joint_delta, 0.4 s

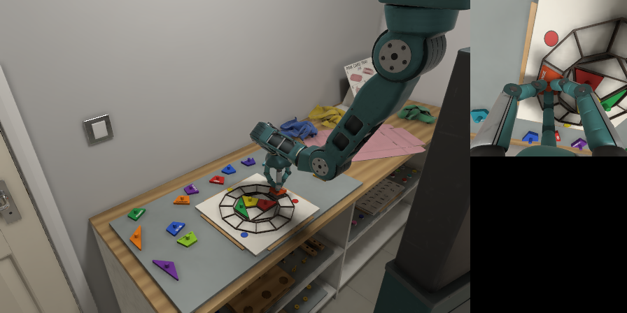R joints -14 18 77 -39 -102 -84, 473 28 69, 0 1 -100, -3 100 1, 7, tips 0 -12 152, 10 6 152, -10 6 152. Torso joints 811. Base. Camera -357 595 785, 78 -37 -51, -45 -89 -4

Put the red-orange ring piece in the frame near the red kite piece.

R499501484503511511493t500512494i485491491m515492490 B500500500
